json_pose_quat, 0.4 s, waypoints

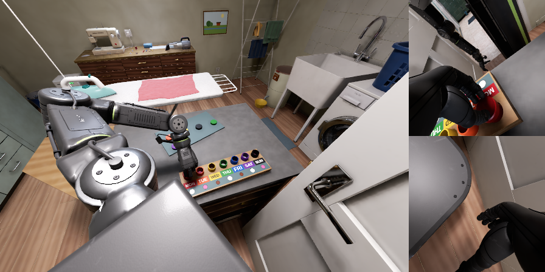R 41 -261 355, -48 -8 -87, 87 -2 -48, 81, tips 13 -10 103, 18 89 104, 3 90 105, -11 90 102, -24 88 86. L 234 316 854, 0 0 -100, 32 95 0, 18, tips 13 -23 105, 20 -53 105, 5 -54 105, -8 -34 55, -18 -33 50. Base. Head 48 47. Camera 104 61 1362, 46 51 -73, 74 -67 0
{"right": {"position": [0.041, -0.261, 0.355], "rotation": [0.147, -0.684, -0.683, 0.208], "gripper": 0.081, "thumb": [0.013, -0.010, 0.103], "index": [0.018, 0.089, 0.104], "middle": [0.003, 0.090, 0.105], "ring": [-0.011, 0.090, 0.102], "little": [-0.024, 0.088, 0.086]}, "left": {"position": [0.234, 0.316, 0.854], "rotation": [0.001, -0.160, -0.987, 0.001], "gripper": 0.018, "thumb": [0.013, -0.023, 0.105], "index": [0.020, -0.053, 0.105], "middle": [0.005, -0.054, 0.105], "ring": [-0.008, -0.034, 0.055], "little": [-0.018, -0.033, 0.050]}, "base": [0.000, 0.000, 0.000], "head": [0.840, 0.817]}

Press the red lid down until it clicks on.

{"right": {"position": [0.042, -0.261, 0.355]}, "left": {"position": [0.234, 0.315, 0.843], "gripper": 0.003, "thumb": [0.013, -0.031, 0.105], "index": [0.020, -0.045, 0.105], "middle": [0.005, -0.046, 0.105], "ring": [-0.008, -0.034, 0.056], "little": [-0.017, -0.033, 0.050]}}
